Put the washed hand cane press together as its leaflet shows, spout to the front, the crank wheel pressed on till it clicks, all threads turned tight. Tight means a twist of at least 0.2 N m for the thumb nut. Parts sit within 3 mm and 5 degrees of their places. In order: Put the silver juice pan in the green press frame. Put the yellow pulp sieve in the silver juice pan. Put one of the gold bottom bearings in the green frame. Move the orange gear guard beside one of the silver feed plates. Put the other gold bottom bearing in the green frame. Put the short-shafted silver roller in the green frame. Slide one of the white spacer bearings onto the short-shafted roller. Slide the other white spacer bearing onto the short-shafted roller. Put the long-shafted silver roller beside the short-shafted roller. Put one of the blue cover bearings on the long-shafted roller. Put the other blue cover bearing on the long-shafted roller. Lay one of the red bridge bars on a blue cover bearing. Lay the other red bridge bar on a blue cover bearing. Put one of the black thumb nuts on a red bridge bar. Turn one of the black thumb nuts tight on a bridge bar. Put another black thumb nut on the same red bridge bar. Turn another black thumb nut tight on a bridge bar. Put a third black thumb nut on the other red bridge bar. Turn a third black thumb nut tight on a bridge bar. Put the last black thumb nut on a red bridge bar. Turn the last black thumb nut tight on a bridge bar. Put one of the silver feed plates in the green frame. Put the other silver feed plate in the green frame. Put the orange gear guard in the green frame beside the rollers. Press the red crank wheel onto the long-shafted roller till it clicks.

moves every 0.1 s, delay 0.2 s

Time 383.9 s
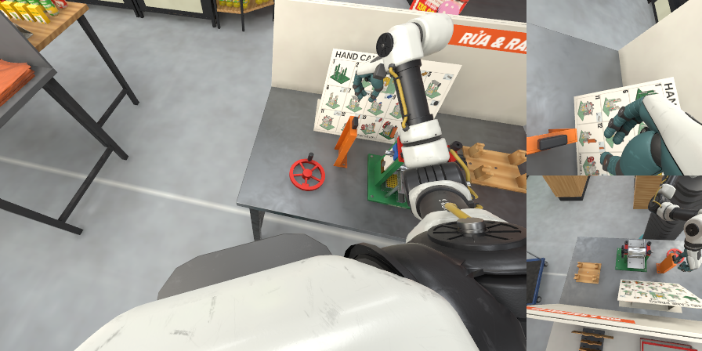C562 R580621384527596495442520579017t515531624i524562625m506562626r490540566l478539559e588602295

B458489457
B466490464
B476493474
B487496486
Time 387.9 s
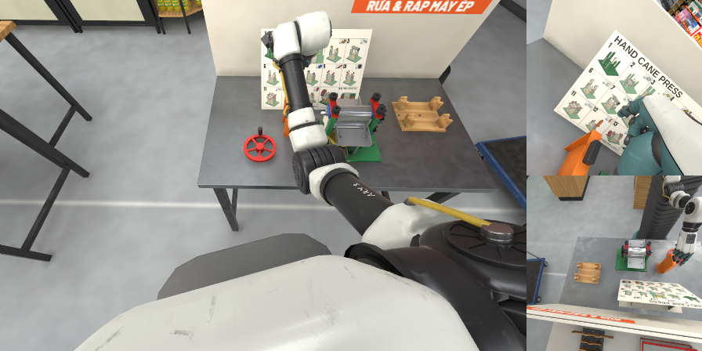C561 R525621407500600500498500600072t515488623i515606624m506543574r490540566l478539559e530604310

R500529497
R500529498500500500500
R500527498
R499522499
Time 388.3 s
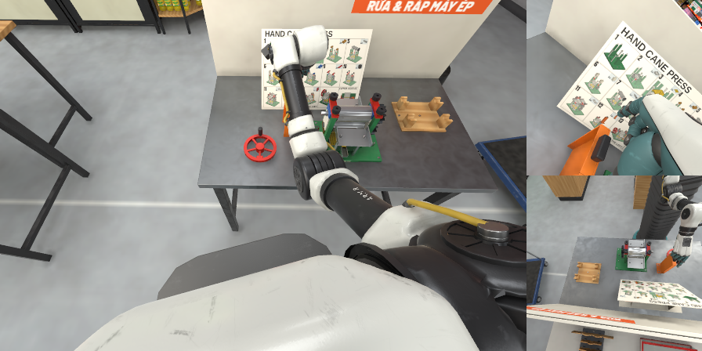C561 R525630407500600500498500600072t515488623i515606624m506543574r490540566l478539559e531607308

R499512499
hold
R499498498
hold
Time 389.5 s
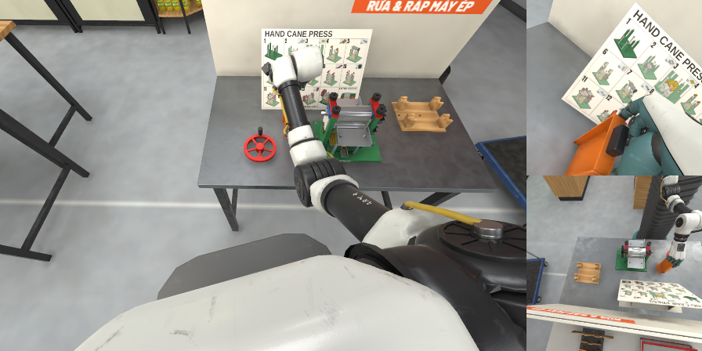C561 R525640407500600500498500600053t515500625i515594625m506543574r490540566l478539559e532609305

R500498499t503549493i505451490m500500497r500500497
R500492499m500500497r500500497l501500498
R499486499i504450490m500500497r500500497l500500498
R499480499t504547493m500500497l500500498
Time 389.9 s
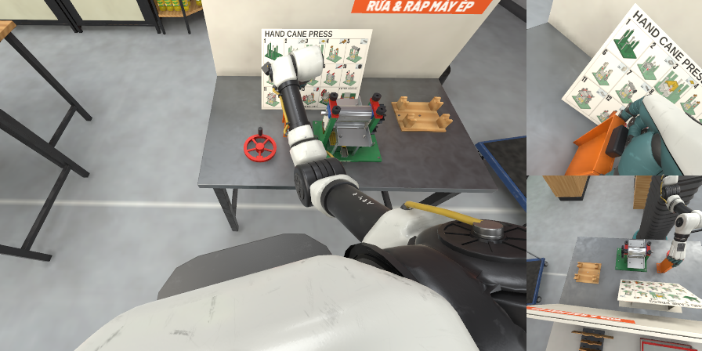C561 R525640407500600500498500600051t515501625i516591626m506543570r490540562l479540556e532609305

R499479499t506547493i499450489m500500497r500501497l500500498
R499485499
Rt506546493m500500497r500501498l500501498
hold
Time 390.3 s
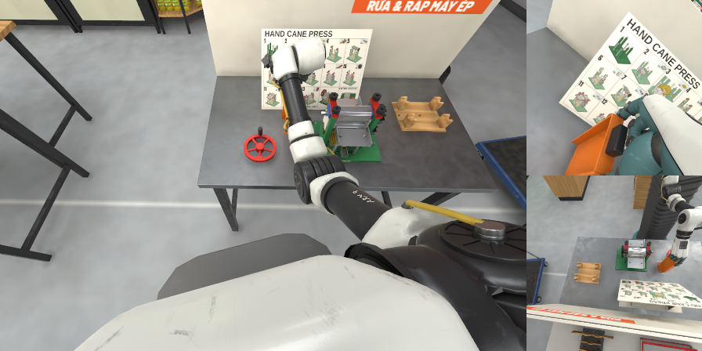C561 R525633407500600500498500600051t514502625i518592626m506543567r490540559l479540554e531608307

hold
Rm500501499r500501499l500501499
hold
R500498498
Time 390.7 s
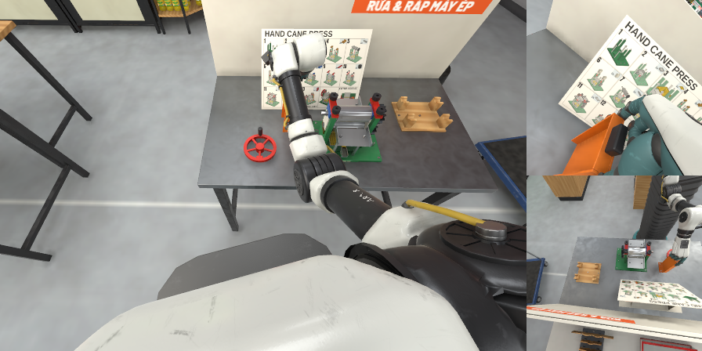C561 R525632407500600500498500600050t516503626i517593626m506543564r490541557l478541552e531608307

Rm500501499r499501499
R500498499
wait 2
R502485508
R506471518499501500500
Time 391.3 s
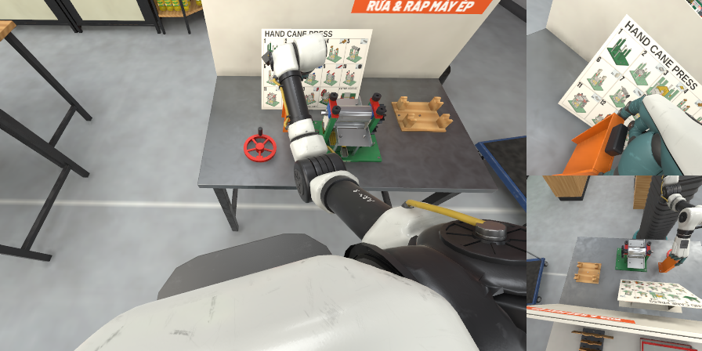C561 R525633407500600500498500600051t516503626i517593626m506545562r490542556l478542551e531608307

R512457519
R517449515500501501500
R521443508500502501500
R524441500
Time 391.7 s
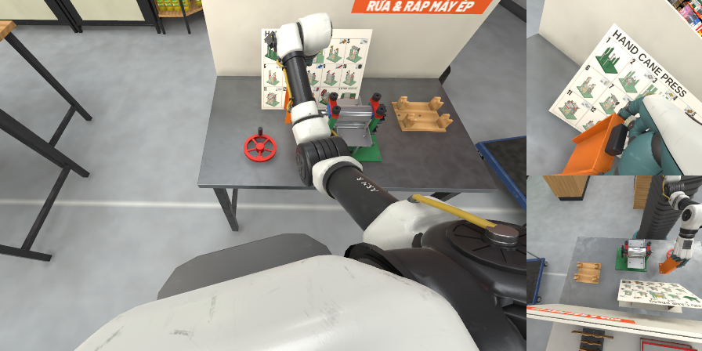C561 R528622413500600499499501600051t516503626i517593626m506545562r490542556l478542551e533599314

R527441495500501500500
R529443493
R531445492
R533446491500501500500
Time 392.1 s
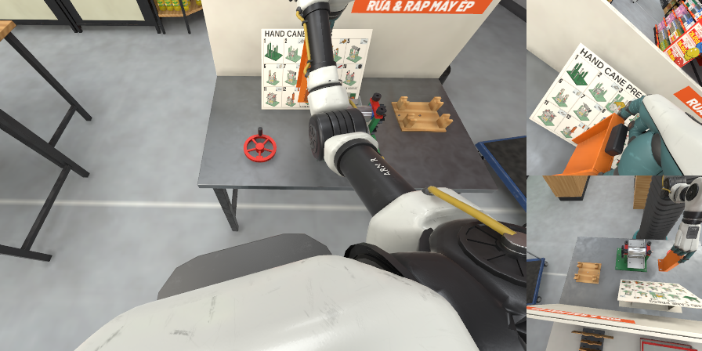C561 R539598415499600499501501600051t516503626i517593626m506545562r490542556l478542551e538588322

R534448490
R536448490
R539449491
R541452491499501500500
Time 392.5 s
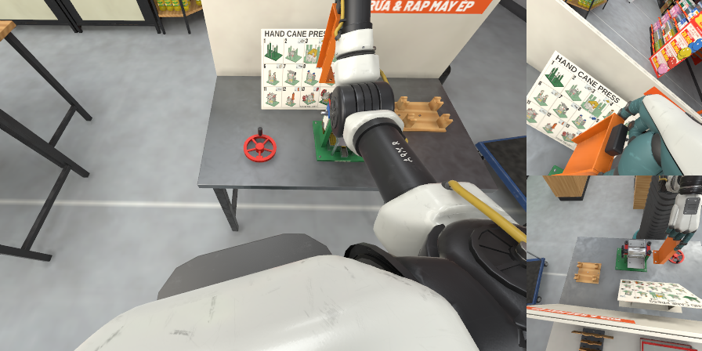C561 R553575412499600499502501600051t516503626i517593626m506545562r490542556l478542551e547576327

R543455492
R546457493
R550463493501500499500
R553469494
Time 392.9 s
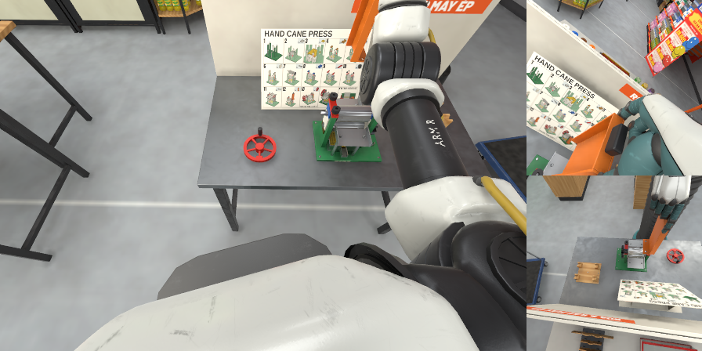C561 R572555409499600497503503600051t517503626i517593626m506545562r490542556l478542551e556559330

R553482495
R550496495
R543513494501501499500t504545493i503448489r500501500
R536528494501501498500
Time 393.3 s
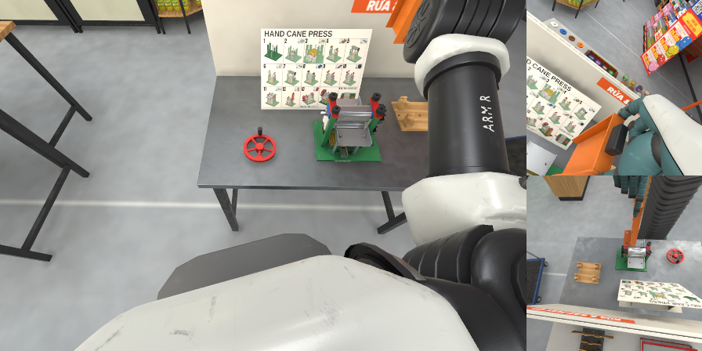C561 R595543407499600498502502600051t517503626i517593626m506545562r490542556l478542551e566541328

R527543493
R520552491
R513557489
R507556487501499500500
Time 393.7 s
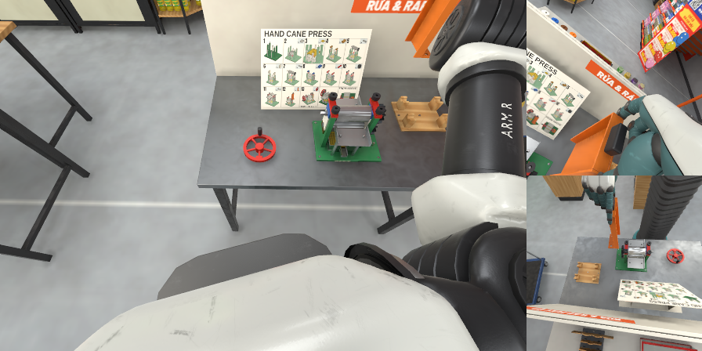C561 R611555406500600498503502600051t517503626i519593626m506545562r490543556l478542551e576547325

R502556486
R499557486500500500500
R496559487
R494560486500500500500
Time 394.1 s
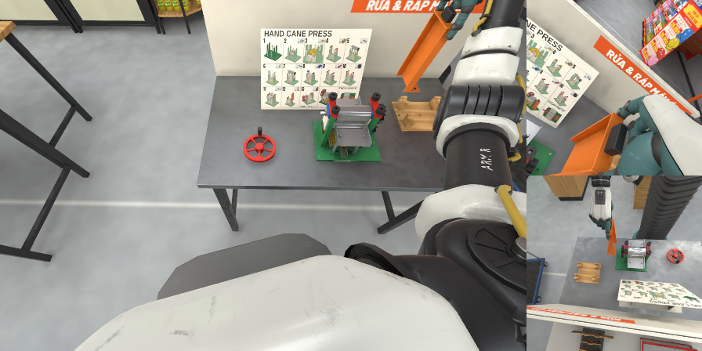C561 R616581401501600499502501600051t517503626i519593626m506545562r490543556l478542551e589573314

R493558486t505545493
R492557486
R490555486
R488551487
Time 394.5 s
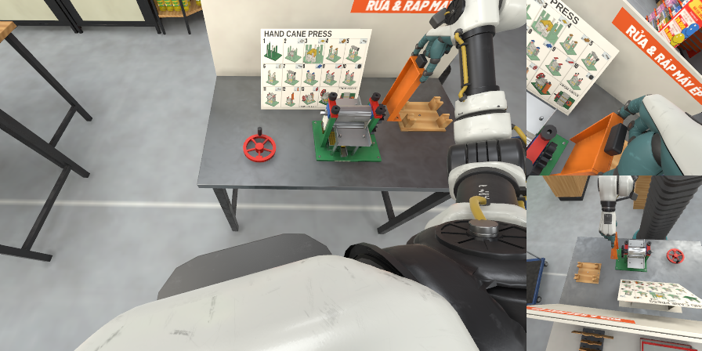C561 R614608396502600499503501600051t518503626i519593626m506545562r490543556l478542551e598587298

R482533492
R478514496
R483503499
R493499499500499500500
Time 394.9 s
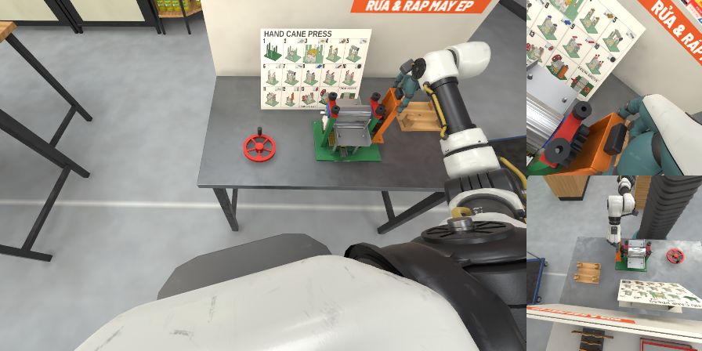C561 R608630392501600499503501600051t519502626i519592626m506545562r490543556l478542551e599596289

hold
hold
hold
R500498499500499499500
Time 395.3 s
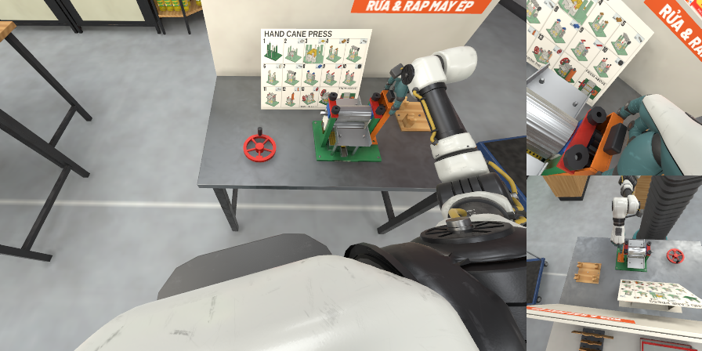C561 R604631391501600499502501600051t520502626i519592626m506545562r490543556l478542551e598598289

R501499499500498498500
R500502499500499498500
R499504499
R499506499
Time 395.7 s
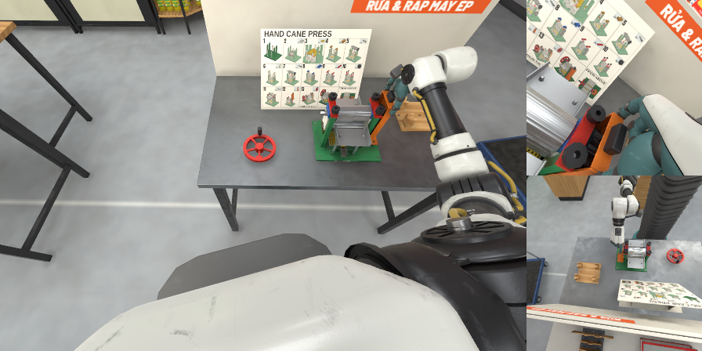C561 R605632392503600499500501600051t520502626i519592626m506545562r490543556l478542551e598598289

R499506499
R498506498
R498505498
R499502499t501545493i501448489
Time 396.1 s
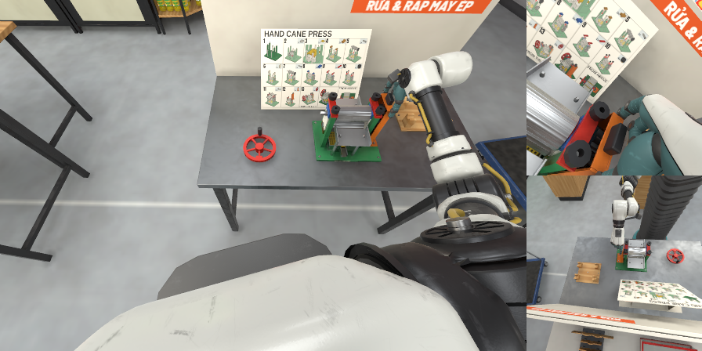C561 R605635392503600499500501600051t520502626i519592626m506545562r490543556l478542551e597599289

hold
hold
Rt501534497i499458494
Rt501512501i498486501
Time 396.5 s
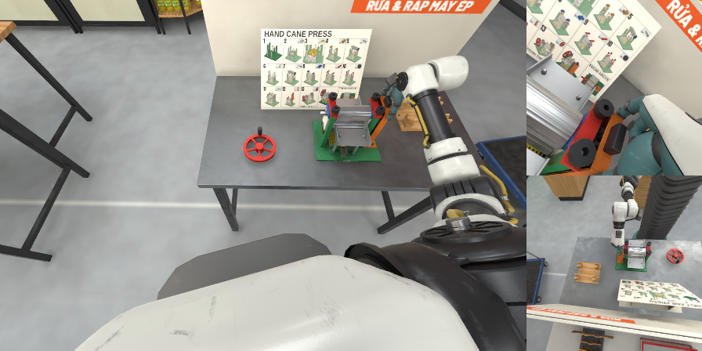C561 R605637392503600499500501600051t519502626i520592626m506545562r490543556l478542551e596600289

Rt501499500i500501500
Rt500498500i501504500
Rt500496500i501505500
Rt498490498i499513497m500499505r500498503l500499504
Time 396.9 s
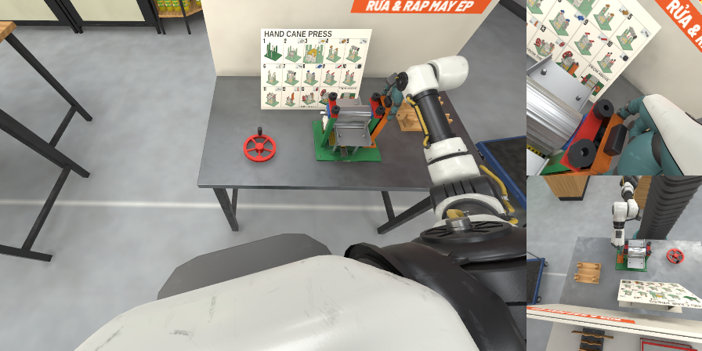C561 R605637392503600499500501600054t519500625i519593626m506545562r490543556l478542551e596600289

Rt496488497i497510498m500498507r500497504l500499503
Rt497492498i497507498m500499508r500499505l501498506
Ri497501500m500500506r500500503l501499503
Rt499500500m500500505r500500502l500500503
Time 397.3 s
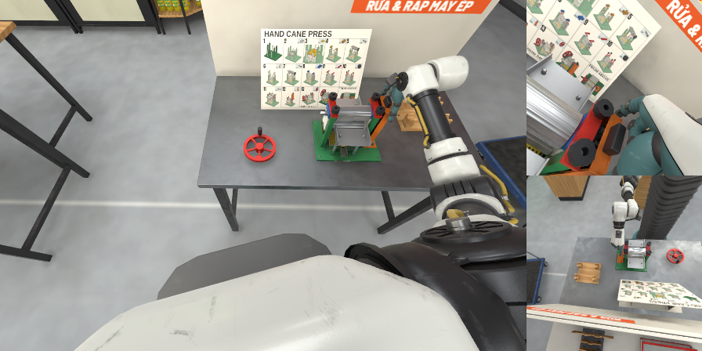C561 R605637392503600499500501600068t518491624i519605624m506544566r490541559l478541554e596600289

Rr500500502l500500502
Rr500500502
Rm500500501r500500502
Rr500500502l501500501
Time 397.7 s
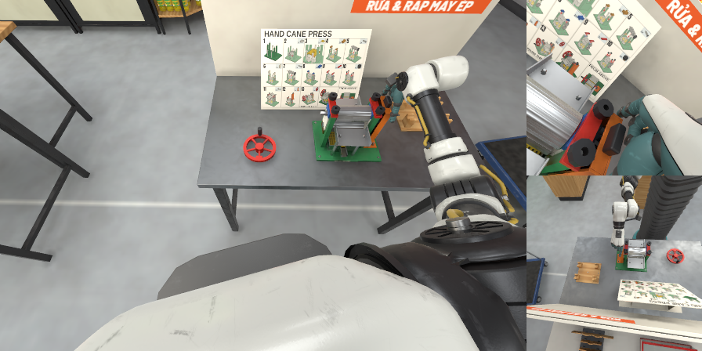C561 R605637392503600499500501600071t516488623i516605624m506543574r490541562l478540558e596600289

Rr500500502l501500501
hold
hold
Rr500499501
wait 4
R499497499
R500489499
R501480499
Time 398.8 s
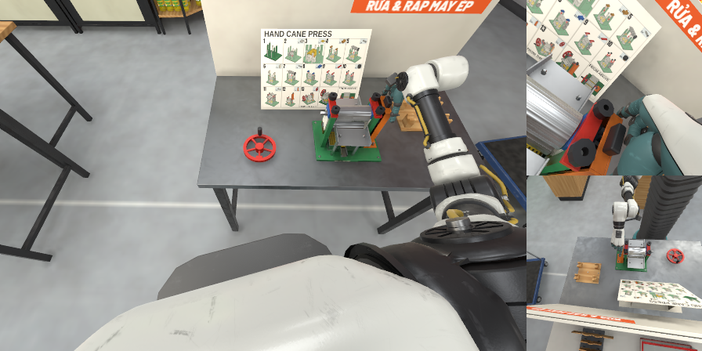C561 R605637392503600499500501600071t515488623i516605624m506543574r490540566l479539559e596600289

R501473499
R501471499
R496475500500501499500
R491484501499502498500
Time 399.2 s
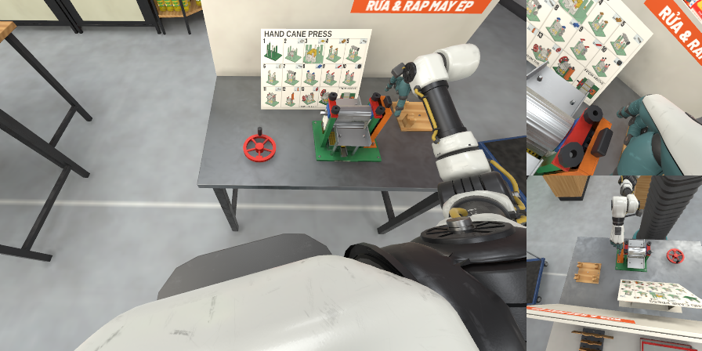C561 R606628392504600499500501600071t515488623i516604624m506543574r490540566l479539559e598597289

R492491501
R496496500
hold
hold
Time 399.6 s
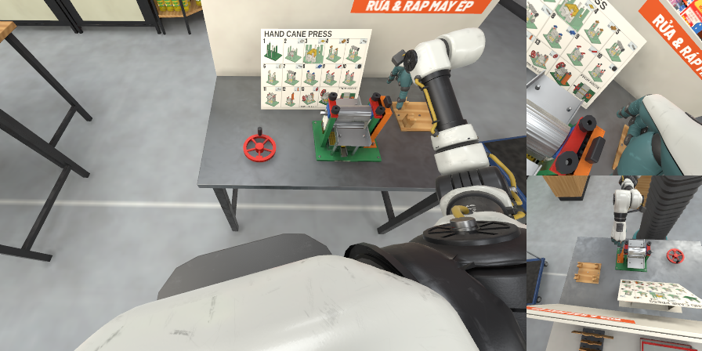C561 R604623392505600498502502600071t515488623i516604624m506543574r490540566l479539559e597596292

hold
B502505505
B506517517
B512531532
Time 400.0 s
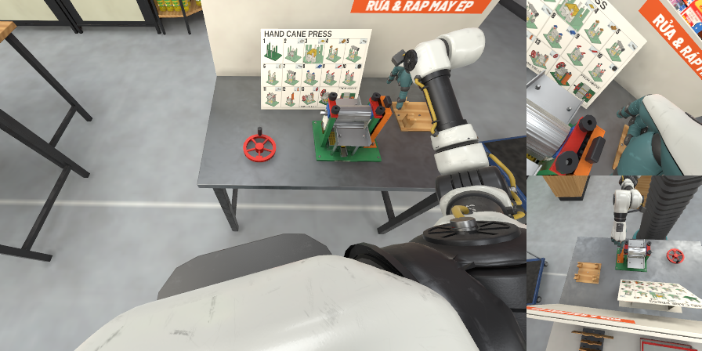C561 R603623392505600498502502600071t515488623i516604624m506543574r490540566l479539559e597596292

B516542544
B518550550
B518551552
B517547548
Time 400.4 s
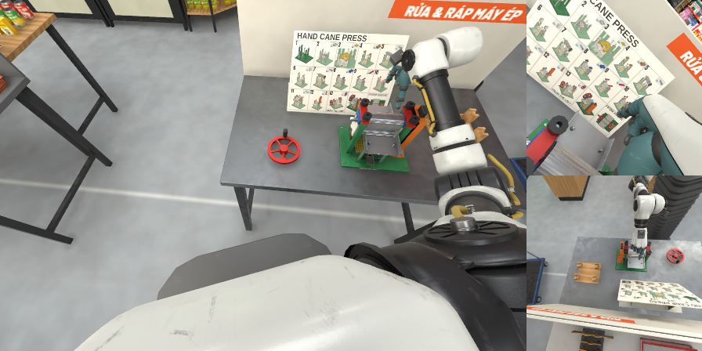C561 R601623392505600498502502600071t515488623i516604624m506543574r490540566l479539559e599597289

B514537539
B509525526
B503511512
hold
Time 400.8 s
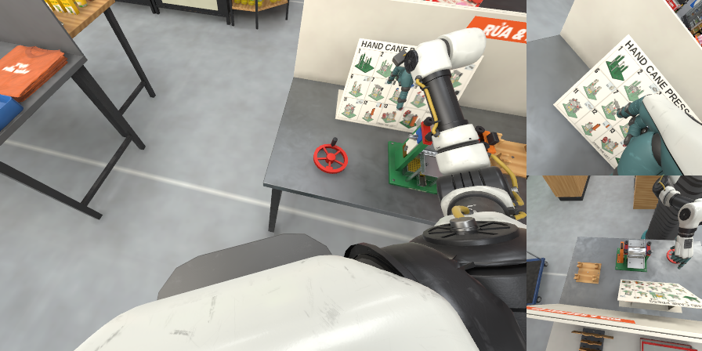C561 R605622392506600498502502600071t515488623i516604624m506543574r490540566l479539559e603596289

hold
hold
hold
hold
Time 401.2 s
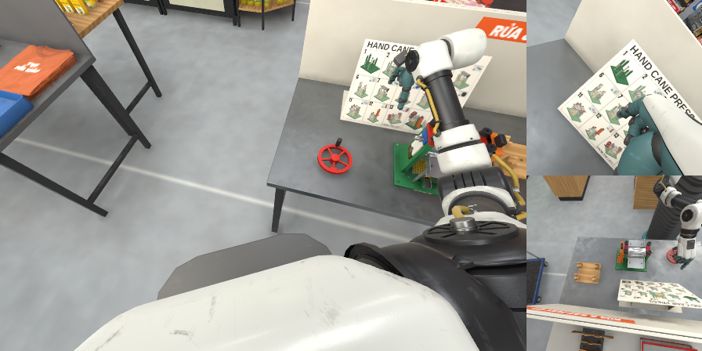C561 R604623392505600498502502600071t515488623i516604624m506543574r490540566l479539559e597596292

hold
hold
hold
hold
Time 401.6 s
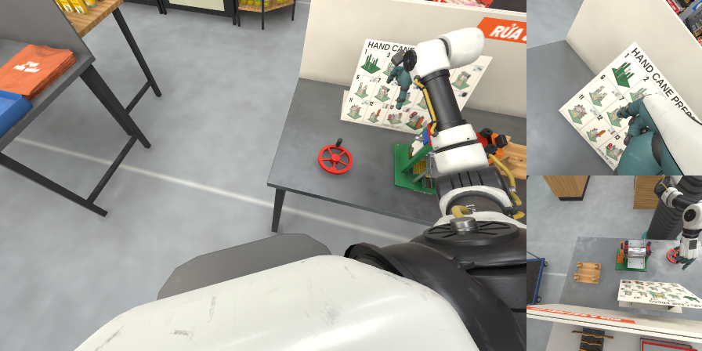C561 R604623392505600498502502600071t515488623i516604624m506543574r490540566l479539559e598596291

R499498499
Rm500500501
Ri502501500m499501514
Ri505501500m499516536
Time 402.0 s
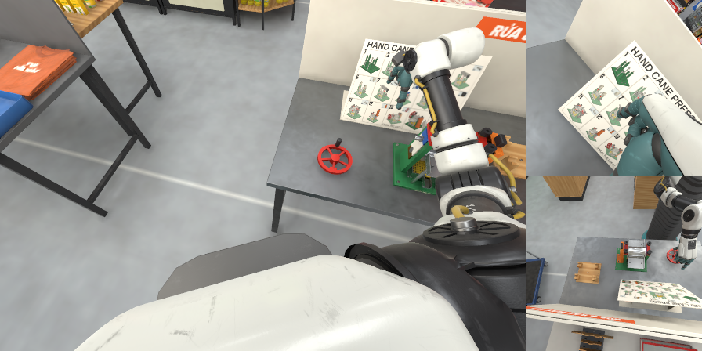C561 R603623392505600498502502600071t515488623i516604624m506543574r490540566l479539559e597596292

Ri507501500m500547547
Ri506501500m501559536
Rm501544515
Rm501524502
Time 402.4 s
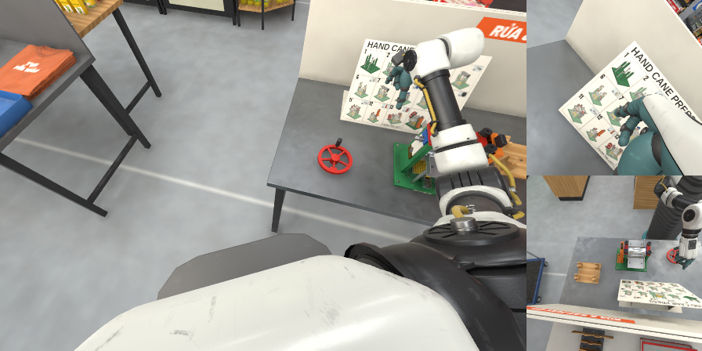C561 R604623392505600498502502600083t515488623i521603625m505569619r490540566l479539559e597596292

hold
Rm500505500
hold
hold
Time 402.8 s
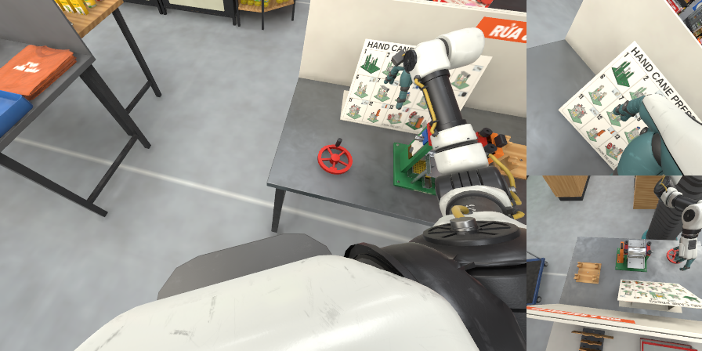C561 R603623392505600498502502600096t515488623i524605624m506606625r490540566l479539559e597596292

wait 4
R490507492500506500500t500506501i500496501m500496500
R480518485501514501500t500516501i500488501m500488500
R471528479501520501500t500516501i500488501m500488500
R466533475501524501500t500513500m500488500
R463536473501527501500t499513500i500493499m500488500
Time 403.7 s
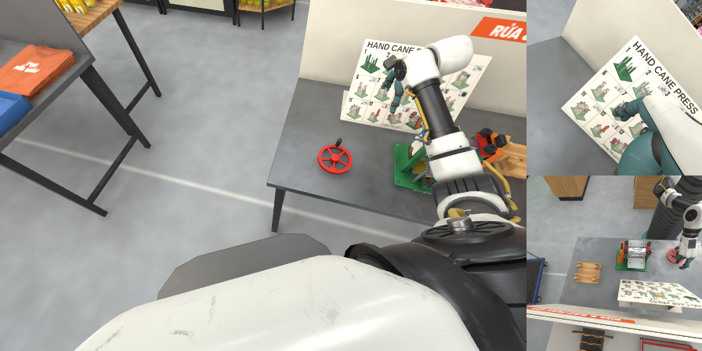C561 R599627389504600498512501599091t515494624i523600626m506602625r490540566l479539559e596600288

R461538472501528501500t499507500i500491499m500488500
R461538472501527501500t500507500i500490500m500489500
R462538473501527501500i500496500m500495500
R468532477501523501500t500499500m501500500
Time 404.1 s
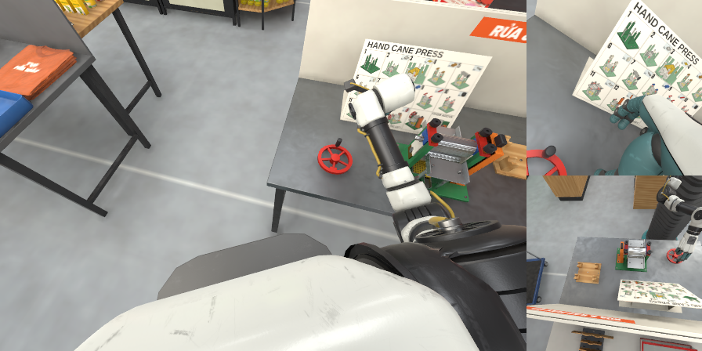C561 R584643378502600499549500587060t515511624i523587626m506586625r490540566l479539559e580617280

R474525481500518500500t500508499i500496499m500496499r500500499
R486513490500510500500t500501500i500496500m500499500r500501500
R495503497t501509499i500495500m500495499r500500499
Rt500497500i500499500m500501500r500500501
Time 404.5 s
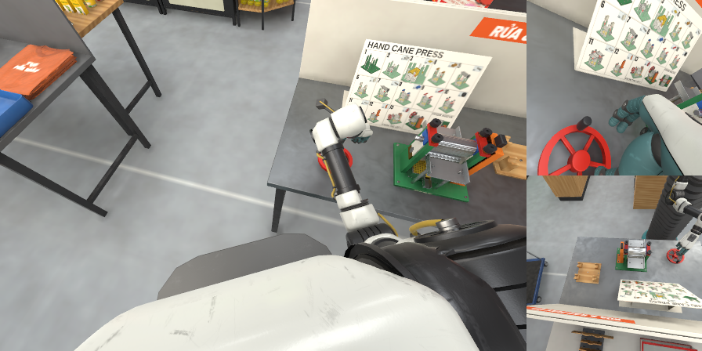C561 R571657368500600500576500565053t515514624i523582625m507581625r490540566l479539559e559628273

hold
Rm500502501
hold
R498499500
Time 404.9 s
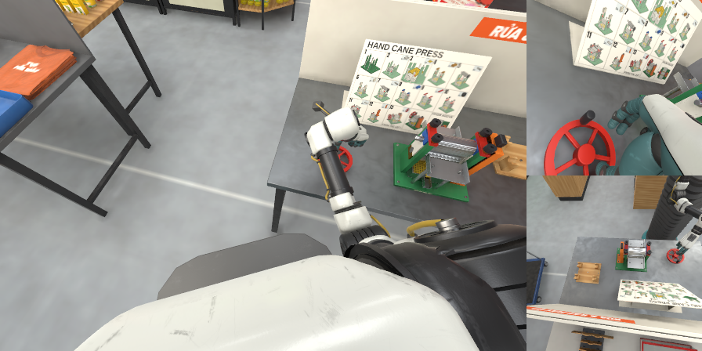C561 R570659367500600500578500563047t515516624i523578625m506579625r490540566l479539559e557628273

R498499501
hold
hold
hold
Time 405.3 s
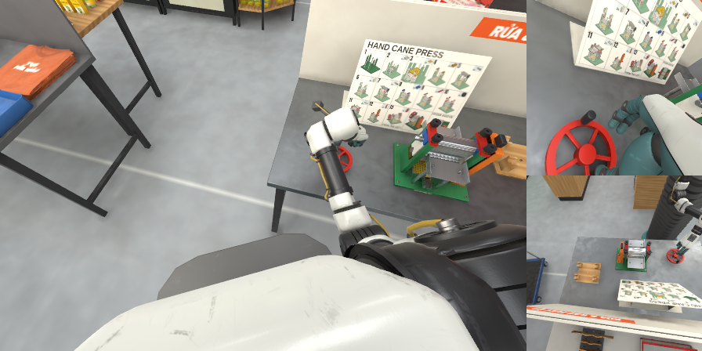C561 R570659368500600500578500563050t515514624i523579625m506580626r490540566l479539559e557628273

R499511499
R498523498
R498529498
R498529499500500500500
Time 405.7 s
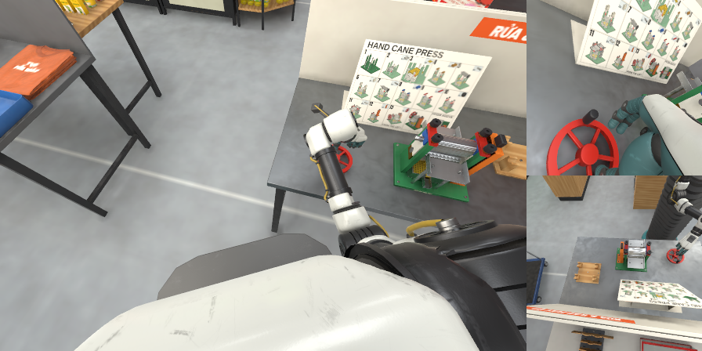C561 R570662368500600500578500563050t515514624i523579625m506580626r490540566l479539559e557628273

R499528499
R499523499
R499512499
hold
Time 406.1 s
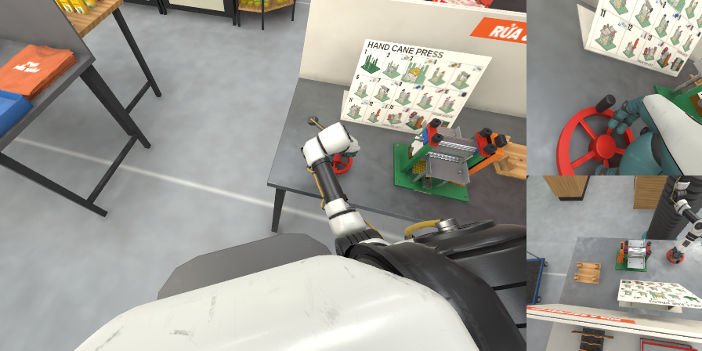C561 R569675367500600500578500563050t515514624i523579625m506580626r490540566l479539559e555629271

hold
Rt500506501i500495501m500494500
R499499500t500513500i500488500m500488499
Rm500487500
Rt500508500i500495500m500492500
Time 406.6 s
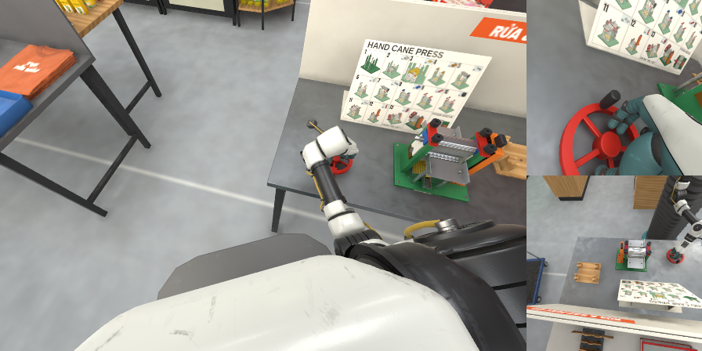C561 R569677367500600500578500563048t515515624i523578625m506579626r490540566l479539559e554629271

Rt501508498i500496499m500497499r500500499
R499499499t502525491i499489496m500490495r500500497l500500498
Rt505540482i498480493m499482491
Rt504537483r500500497l501500497
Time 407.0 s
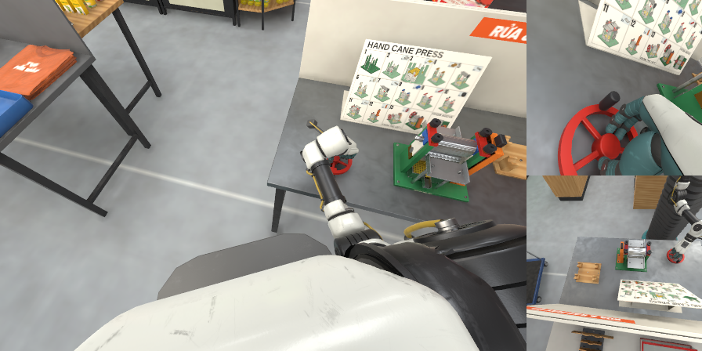C561 R569677367500600500578500563028t515525624i524569625m506569625r490540566l479539559e554629271

R500497500t503531488i497482495m499483494r500500497
R500489500t503528489i497483495m500484494r500500497l501501498
R500481500r500500497l500500498
R499475499t502527489i498484495m500485494r500500497l500500498
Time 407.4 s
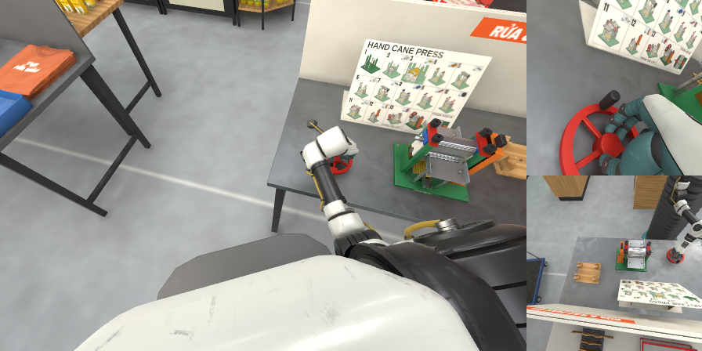C561 R569677367500600500578500563025t515528624i524568625m505568625r490540562l479540556e554629271

R499474499
R499482499t503530488i497483495m500484494r500501497l500501498
Rt504533487i497482494m500483493l500501498
Rt504534486
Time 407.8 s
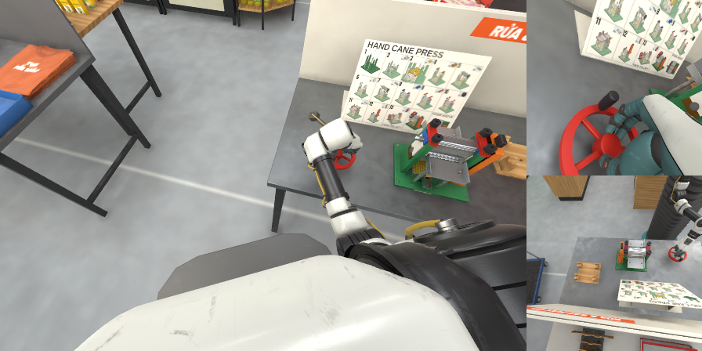C561 R569668367500600500578500563025t515527623i525567625m506568625r490540559l479540554e556629271

R500498500t504533487r500501499l500501498
R500497500499500499500t504532487
R503495501495496497500
R507492502490491494500t504531488i497483495m500484494r499501499
R512489503485488491500
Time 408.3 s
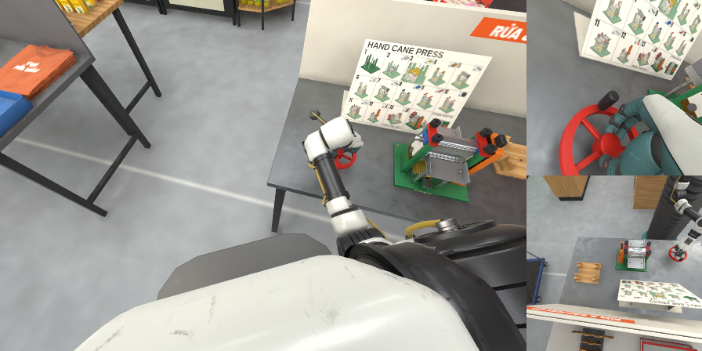C561 R569667367500600499578500563025t515527624i525567625m506568625r490541557l478541551e556629272

R514488503481485489500
R515487504480483488500t503530489r500501499
R515488503480483488500t503529489i497484495
R515488503480483488500m499485494
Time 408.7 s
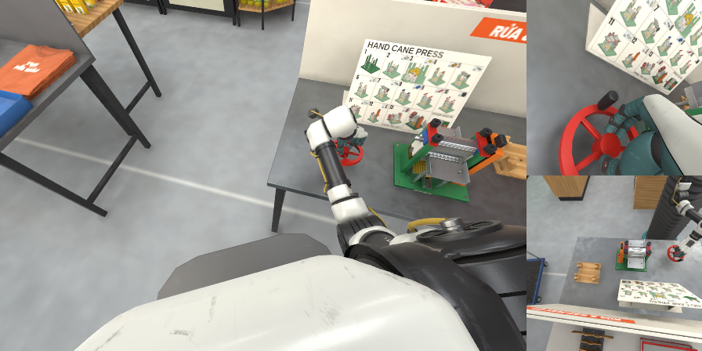C561 R575664368514597479566506575025t515527624i525567625m507568625r490542556l478542551e556626279

R515488502480483488500t503528490r500501500
R514488502480483488500i497485495
R514489501480483488500
R515489501480483487500
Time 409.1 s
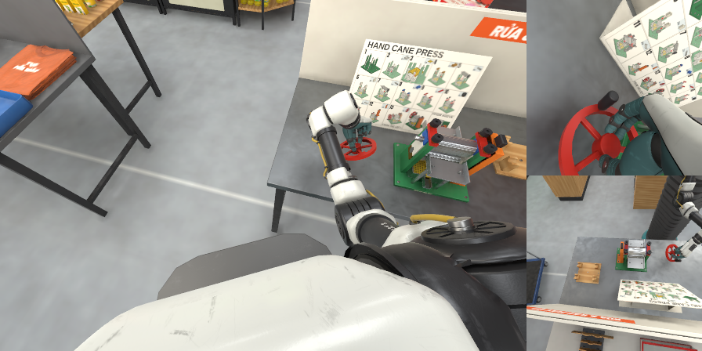C561 R583659369539582458547521586026t515527624i525567625m507568625r490543556l478542551e555622289

R515489501480483487500
R515489500480483488500
R515490499480483488500
R515490499480483488500t503529489i497484495
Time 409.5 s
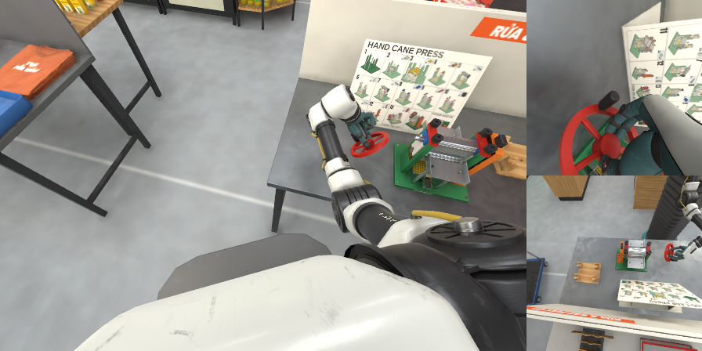C561 R591655369565558450531540586026t515527624i524567625m506568625r490543556l478542551e553619294

R516489499480483488500
R516489499480483488500
R516490498480484488500t504530488m499484493
R517491497482485489500
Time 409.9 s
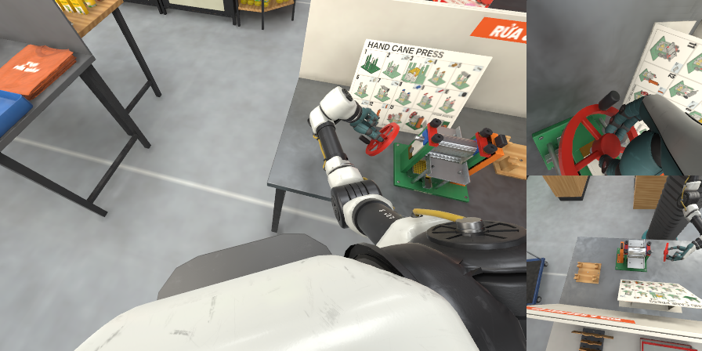C561 R599650370585529456519562577026t515527624i524567625m506568625r490543556l478542551e553618296

R518492496486488492500
R521494494492493495500t503531487i498482494
R523496493
R515497494
